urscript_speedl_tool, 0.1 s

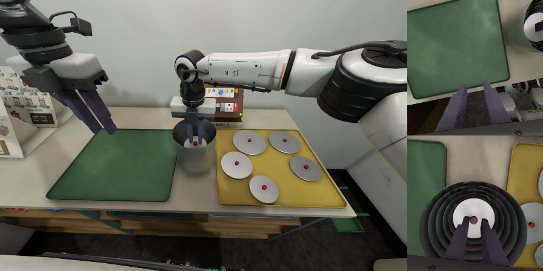R -29 377 343, 0 100 0, 100 0 -9, 22. L -258 238 257, 0 100 0, 100 0 -9, 32. Base. Head 6 46. Camera 506, 0 72 69, 100 0 0

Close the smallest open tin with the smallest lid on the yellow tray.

speedl(in_tool([-0.041, 0.098, -0.195, 0.00, 0.00, 0.00]), a=5) # right
rq_move(211) # right
speedl(in_tool([0.000, 0.000, 0.000, 0.00, 0.00, 0.00]), a=5) # left
rq_move(192) # left
set_base([0.000, 0.000, 0.00])
set_head([0.00, 0.00])
